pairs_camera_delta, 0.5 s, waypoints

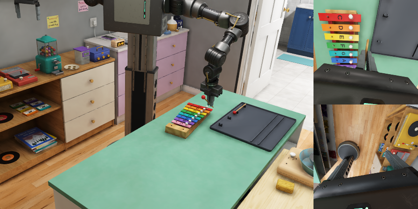R -709 -485 1821, -5 90 44, -97 -15 19, 110. L 292 -6 1795, 4 81 58, 75 36 -56, 6. Base. Camera 1688, 5 -90 -44

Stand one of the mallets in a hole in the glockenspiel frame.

R: position x=+0 y=+0 z=+0 rotation rx=+0.0 ry=+0.0 rz=+0.1 | L: position x=-156 y=+23 z=-65 rotation rx=-32.8 ry=-12.0 rz=+26.0 grip=-6 | base forward=+0 left=+0 turn_left=-0.1
